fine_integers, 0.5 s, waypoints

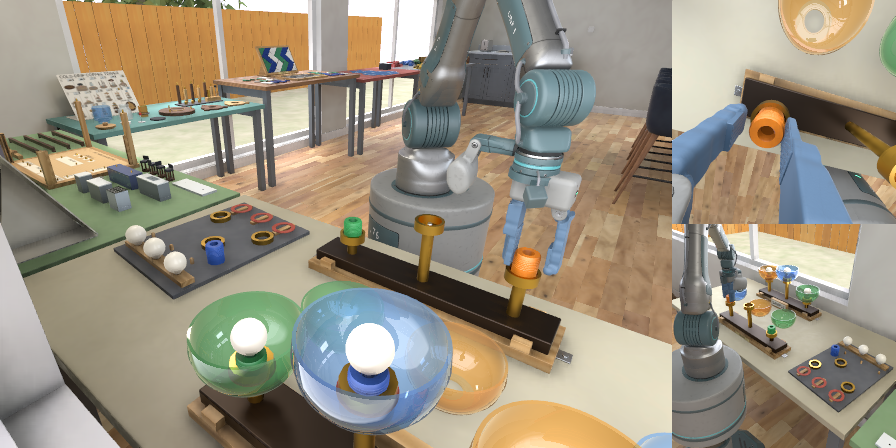R 213 449 153, 1 0 -100, 40 -92 0, 46. Base. Camera 737 805 484, -43 -79 -44, -88 47 1
21330,44874,15346,-30742,-6438,-100,4639,0,0,0

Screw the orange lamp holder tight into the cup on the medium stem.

21310,44783,15358,-30755,-6400,-94,2738,0,0,-1
